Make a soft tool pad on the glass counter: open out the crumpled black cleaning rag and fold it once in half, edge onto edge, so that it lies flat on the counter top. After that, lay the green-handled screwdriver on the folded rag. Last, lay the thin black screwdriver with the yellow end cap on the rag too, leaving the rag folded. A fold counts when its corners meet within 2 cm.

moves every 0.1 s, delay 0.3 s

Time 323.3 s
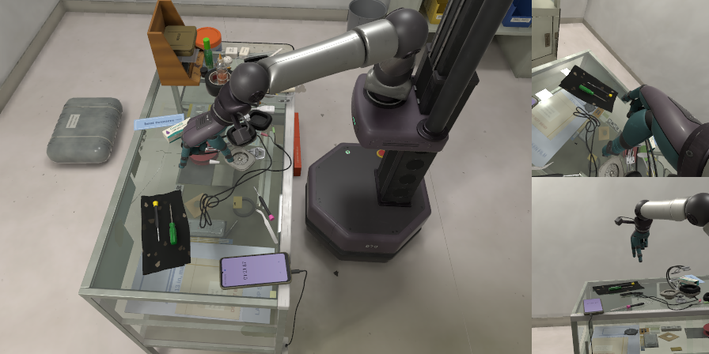C554 R465675390500600500401500485069t515488623i516601625m507543574r490540566l479539560e573619433

hold
hold
hold
hold
hold
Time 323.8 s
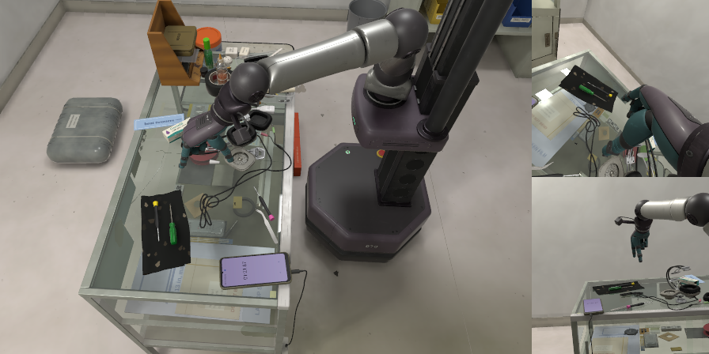C554 R465675390500600500401500485069t515488623i516601625m507543574r490540566l479539560e573619433

hold
hold
hold
hold
hold
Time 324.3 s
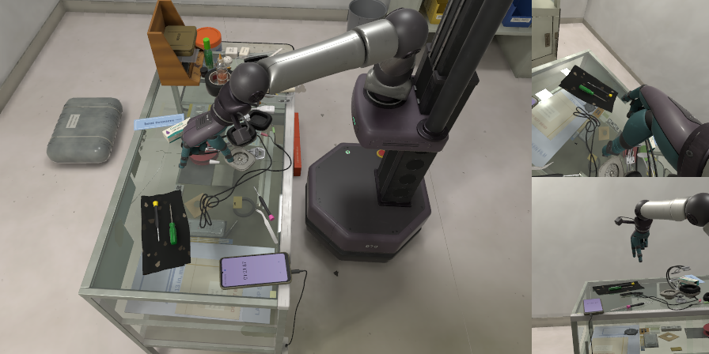C554 R465675390500600500401500485069t515488623i516601625m507543574r490540566l479539560e573619433

done
